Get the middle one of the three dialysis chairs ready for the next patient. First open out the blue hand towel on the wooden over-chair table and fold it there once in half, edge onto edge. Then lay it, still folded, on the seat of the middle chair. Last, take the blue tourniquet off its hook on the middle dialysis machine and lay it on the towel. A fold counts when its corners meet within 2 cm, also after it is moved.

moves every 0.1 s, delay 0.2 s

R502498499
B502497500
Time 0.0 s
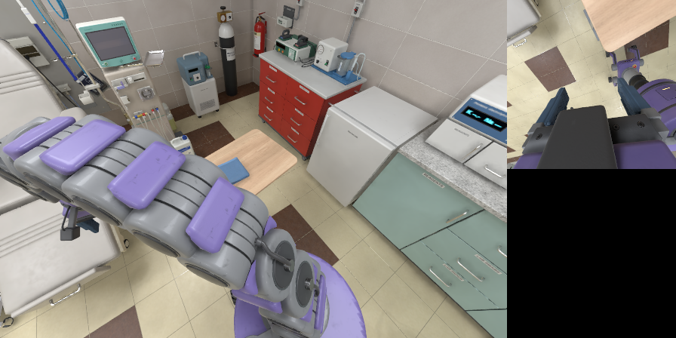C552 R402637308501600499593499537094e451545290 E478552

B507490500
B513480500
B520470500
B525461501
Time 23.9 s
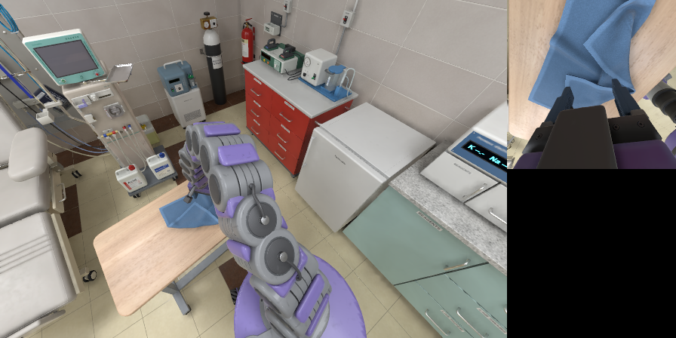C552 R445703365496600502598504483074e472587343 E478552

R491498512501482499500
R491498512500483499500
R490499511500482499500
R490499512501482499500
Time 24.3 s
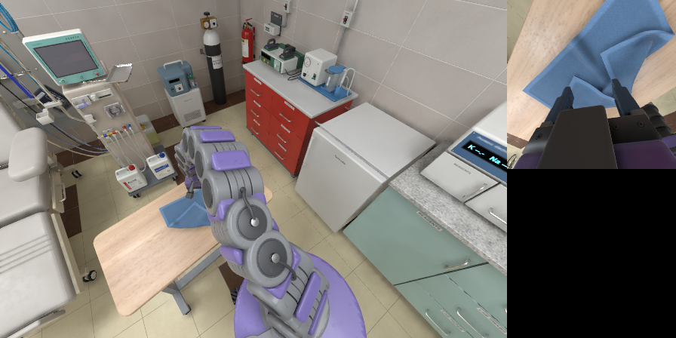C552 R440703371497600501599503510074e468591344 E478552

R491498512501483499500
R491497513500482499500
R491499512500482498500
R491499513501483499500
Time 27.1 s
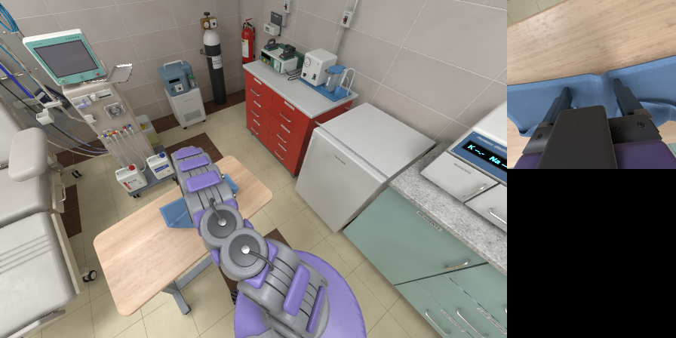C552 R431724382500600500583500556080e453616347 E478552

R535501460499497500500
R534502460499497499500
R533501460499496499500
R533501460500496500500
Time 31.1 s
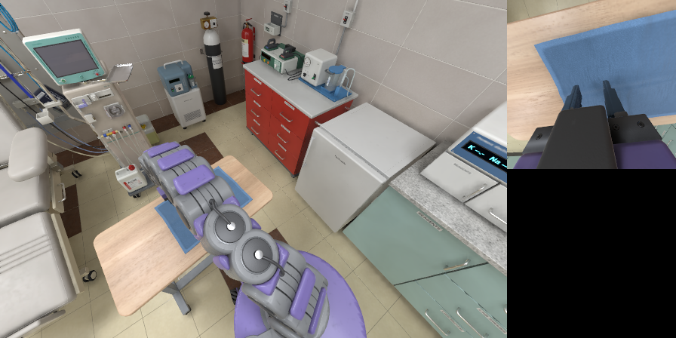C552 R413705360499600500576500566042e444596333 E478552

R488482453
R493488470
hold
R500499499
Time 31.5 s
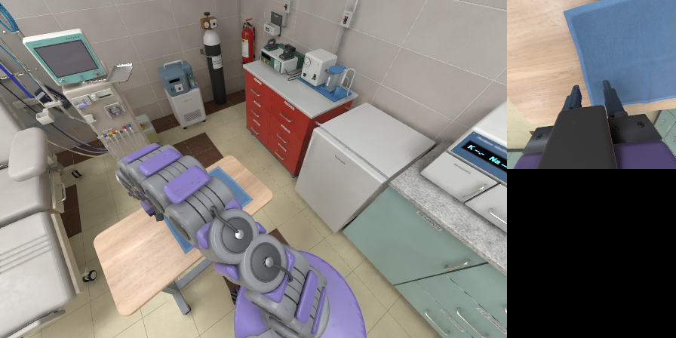C552 R407698339499600499576501565042e440587320 E478552

R501499500500500501500
hold
R501500500
R499516500
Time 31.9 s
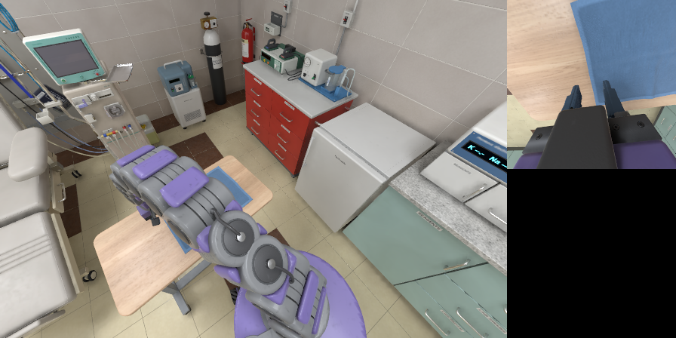C552 R406697336499600499576502566042e440585318 E478552

R497533499
R497541498
R498540498
R500534498
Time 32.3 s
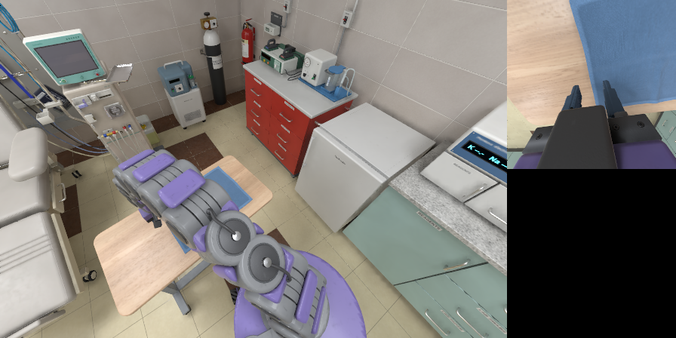C552 R405704337499600499575502566042e437592319 E478552

R501524499
R502519499
R501515499500500500492
R502508500
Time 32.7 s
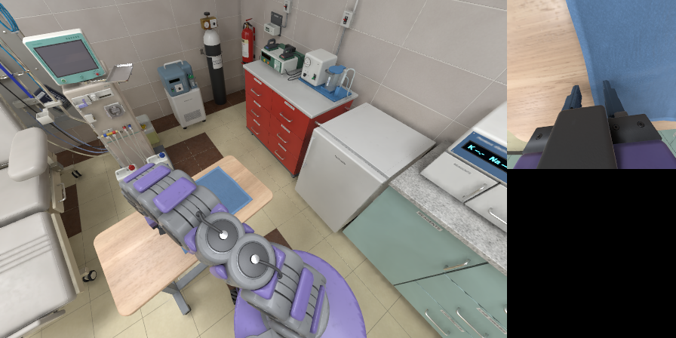C552 R405720336499600499576501565042e433605320 E478552

R504501502500500501489
R505501503
R505501503500500500492
R505501502
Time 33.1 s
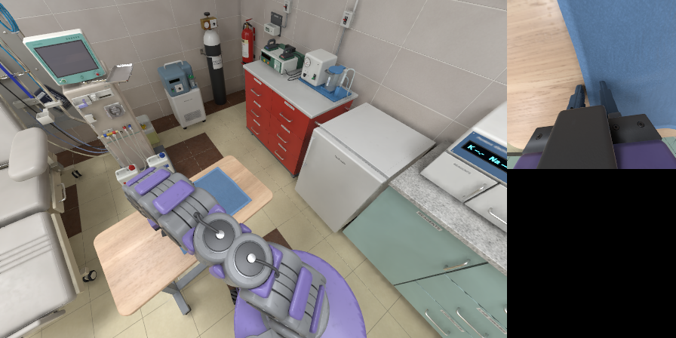C552 R405724337499600499576502566026e433608321 E478552

R505501502500500500492
R505501502
R505501502499500500495
R505501502499500500495
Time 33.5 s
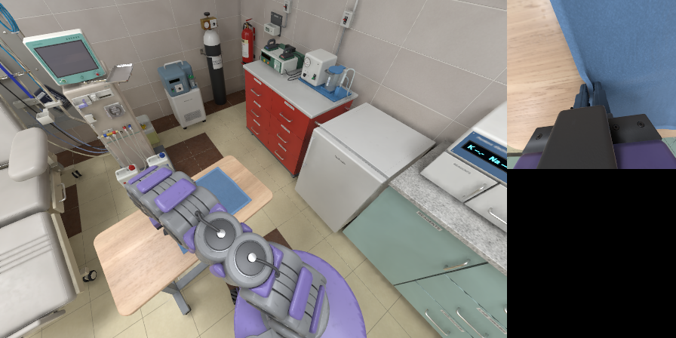C552 R406724338499600499575501566010e433608322 E478552

R504501502
hold
hold
R502501499500500500490
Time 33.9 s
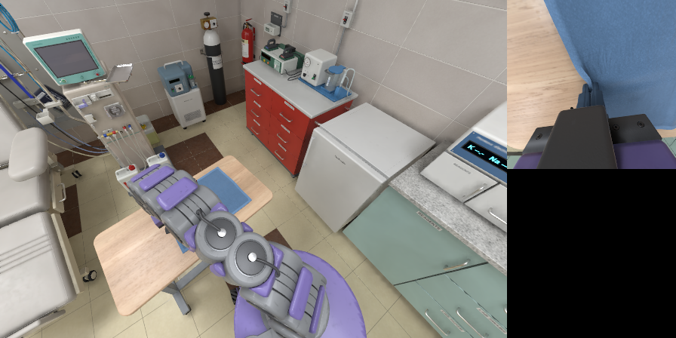C552 R407724339499600499575502566005e434608323 E478552

hold
hold
hold
hold
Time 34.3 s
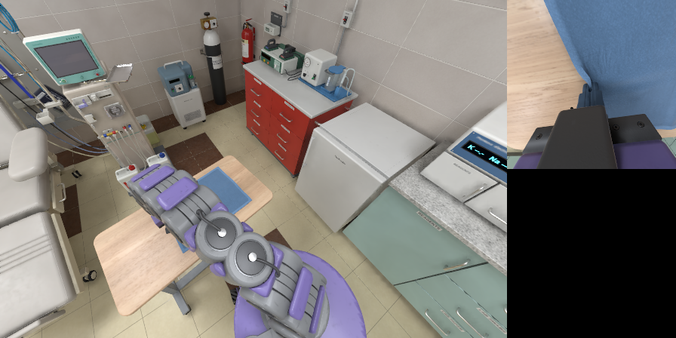C552 R408724339499600499576502566004e434608323 E478552

hold
R507488503495500506500
R511476507490500511500
R513469509488500513500
R512469508489500513500
R511468508489500513500
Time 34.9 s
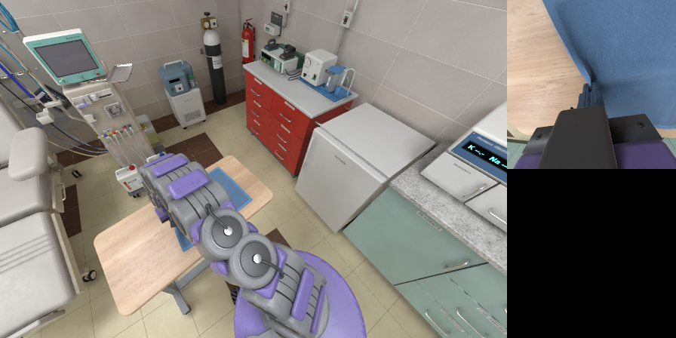C552 R411717341488599490575515565004e442604329 E478552

R511468508488500513500
R511468508488500513500
R511468509488499513500
R511467509488499513500
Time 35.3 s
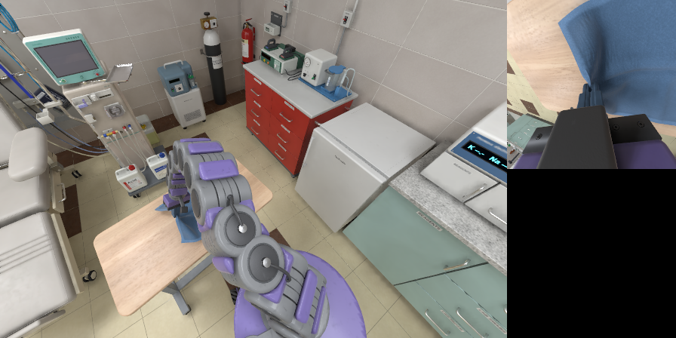C552 R415704345469591474569540560004e461598340 E478552

R512466508489500512500
R514462510492500509500
R516459511495500505500
R517456512
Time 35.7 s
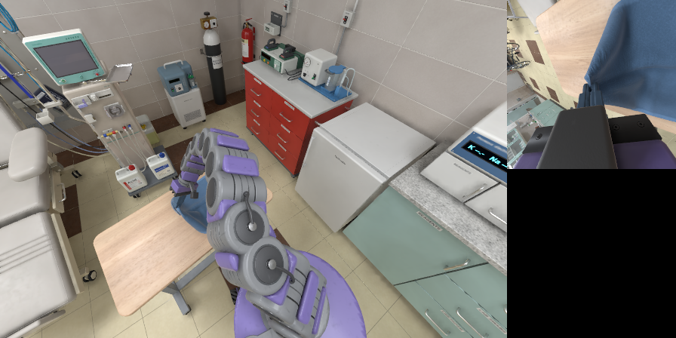C552 R419690349453579461560561552004e478596347 E478552

R517454513
R517454513
R517454513
R518453513
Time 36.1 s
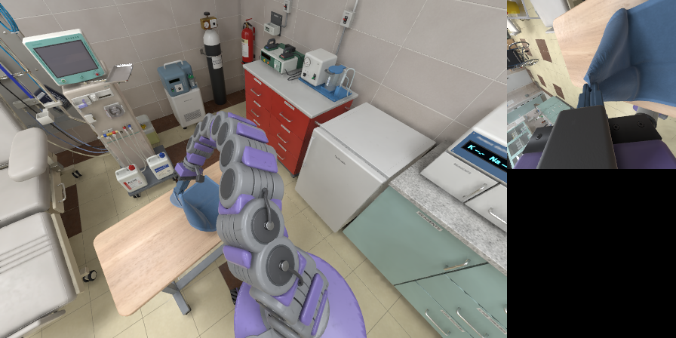C552 R426671355451577459558564550004e488585349 E478552

R518454514
R517454513
R517453513
R518453513
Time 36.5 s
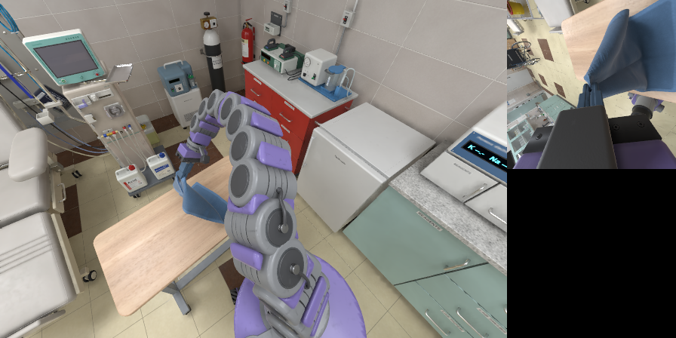C552 R433651361451577459558564550004e496572348 E478552

R517453513
R517454513
R516458513
R510474507
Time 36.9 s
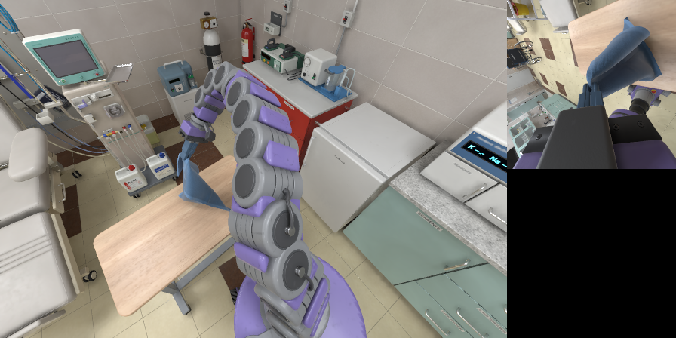C552 R440631367451577459558564550004e501562347 E478552

R503491501
R500499499
hold
hold
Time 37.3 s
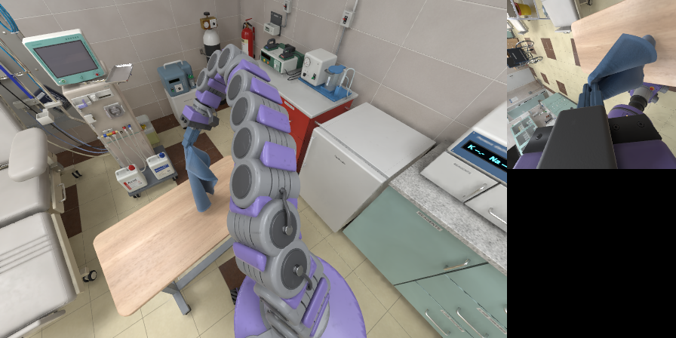C552 R443622370451577458558564550004e501558347 E478552

hold
hold
hold
hold
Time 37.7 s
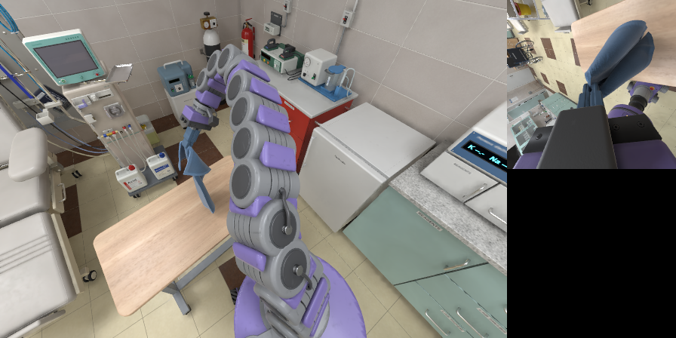C552 R443622370452577458558564550004e501558347 E478552

hold
hold
hold
hold
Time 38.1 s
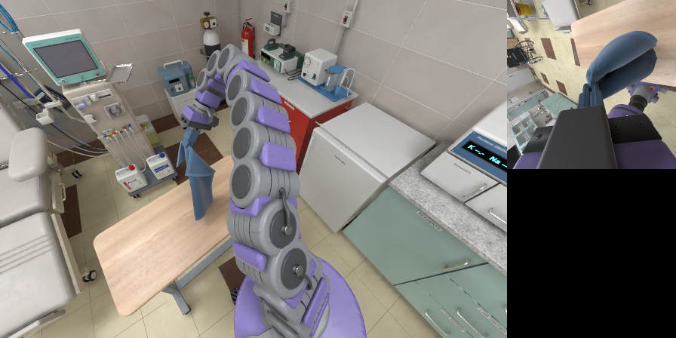C552 R443622370452577458558564550004e501558347 E478552

hold
hold
hold
hold
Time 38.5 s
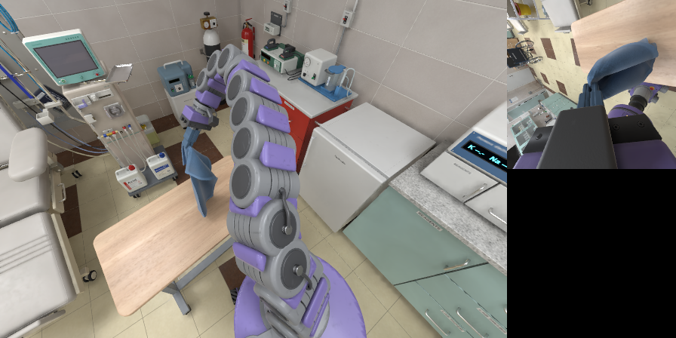C552 R443622370452577458558564550004e501558347 E478552

hold
hold
hold
hold
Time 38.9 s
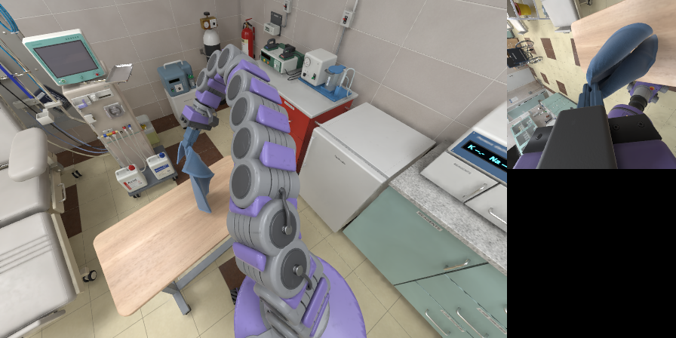C552 R443622370452577458558564550004e501558347 E478552

hold
hold
hold
hold
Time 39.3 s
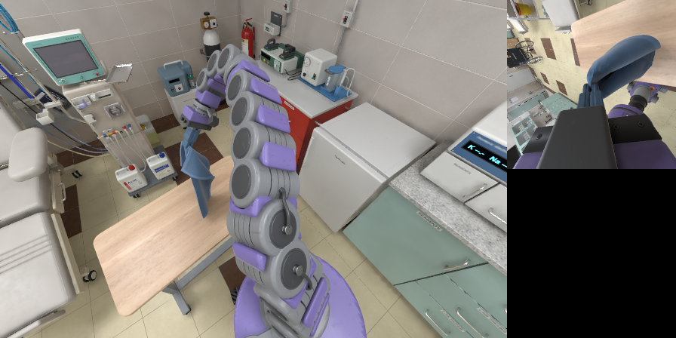C552 R443622370452577458558564550004e501558347 E478552

hold
hold
hold
hold
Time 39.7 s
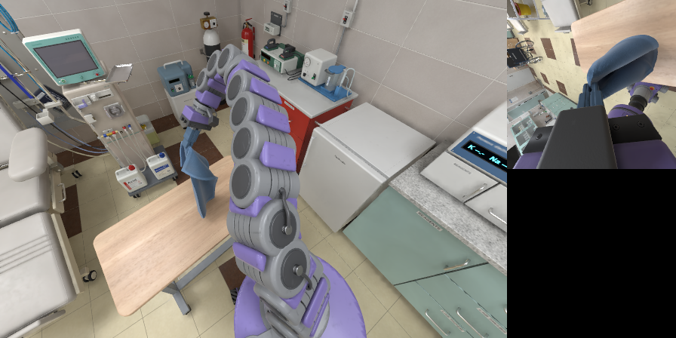C552 R443622370452577458558564550004e501558347 E478552

hold
hold
hold
hold
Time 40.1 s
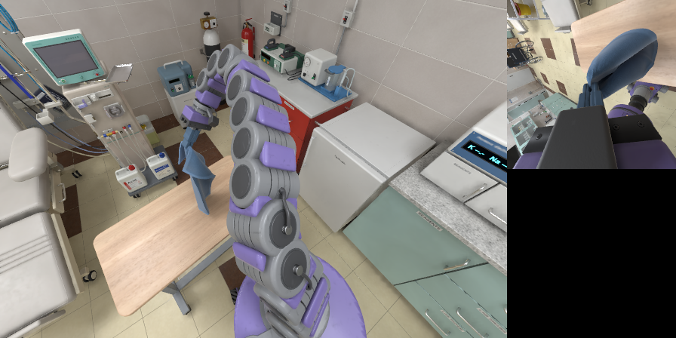C552 R443622370452577458558564550004e501558347 E478552

hold
hold
hold
hold
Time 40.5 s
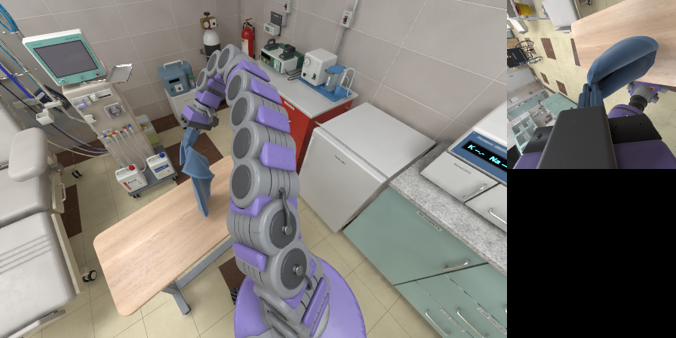C552 R443622370452577458558564550004e501558347 E478552

hold
hold
hold
hold
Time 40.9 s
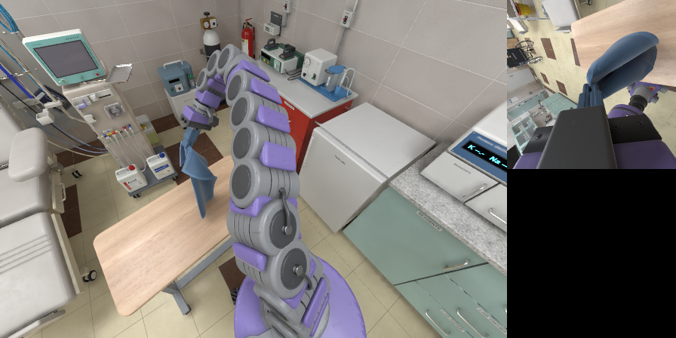C552 R443622370452577458558564550004e501558347 E478552

hold
hold
hold
hold
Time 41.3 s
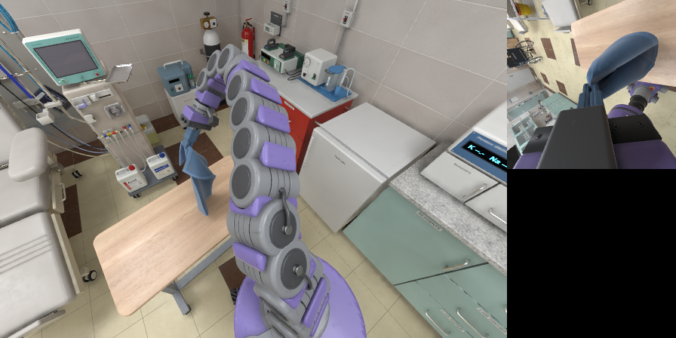C552 R443622370452577458558564550004e501558347 E478552

hold
hold
hold
hold
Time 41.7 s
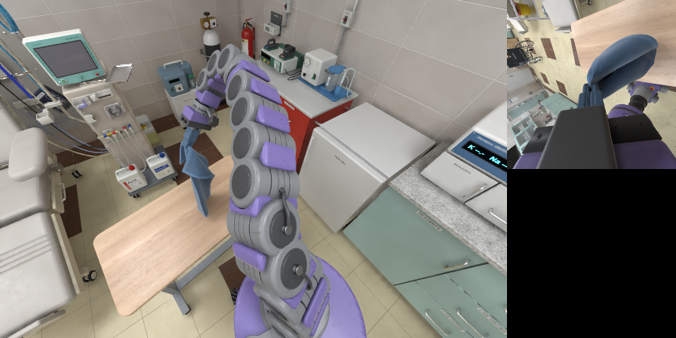C552 R443622370452577458558564550004e501558347 E478552

hold
hold
hold
hold
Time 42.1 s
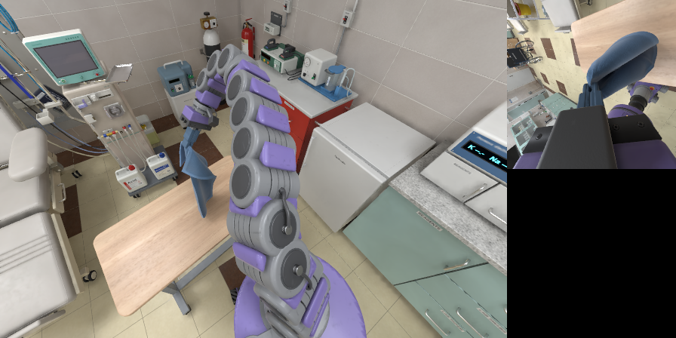C552 R443622370452577458558564550004e501558347 E478552

hold
hold
hold
hold
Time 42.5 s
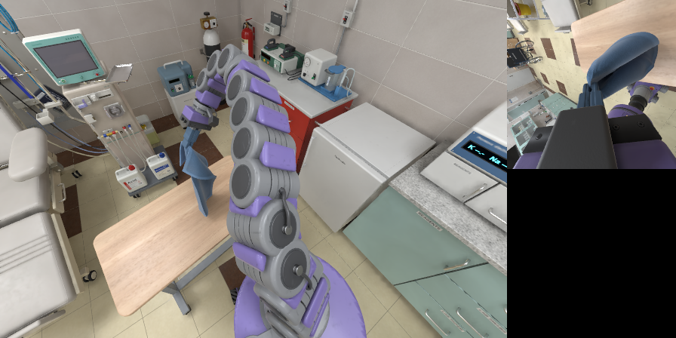C552 R443622370452577458558564550004e501558347 E478552

hold
hold
hold
hold
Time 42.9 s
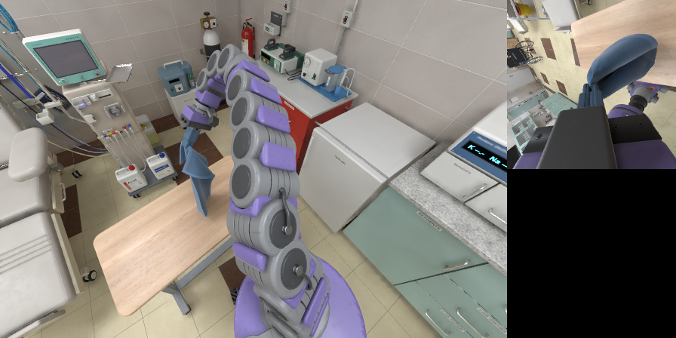C552 R443622370452577458558564550004e501558347 E478552

hold
hold
hold
hold
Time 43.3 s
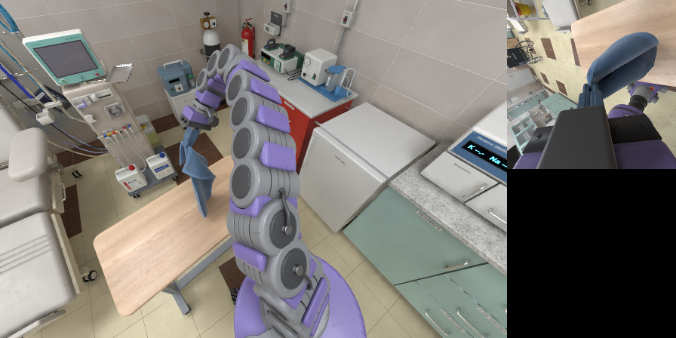C552 R443622370452577458558564550004e501558347 E478552

hold
hold
hold
hold
hold
